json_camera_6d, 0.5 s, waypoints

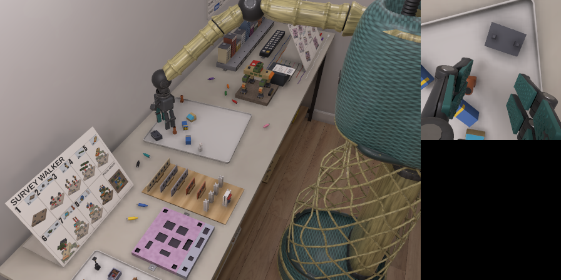R -210 -88 1791, 0 75 66, -64 -51 58, 58. Base. Camera 1188, 1 -75 -66
{"arm": {"position": [-0.210, -0.088, 1.791], "rotation": [-0.770, 0.421, -0.479, -0.638, -0.505, 0.581], "gripper": 0.058}, "base": [0.000, 0.000, 0.000]}

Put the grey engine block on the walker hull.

{"arm": {"position": [-0.244, -0.059, 1.785], "rotation": [-0.787, 0.404, -0.466, -0.617, -0.520, 0.591], "gripper": 0.058}, "base": [0.001, 0.000, 0.000]}
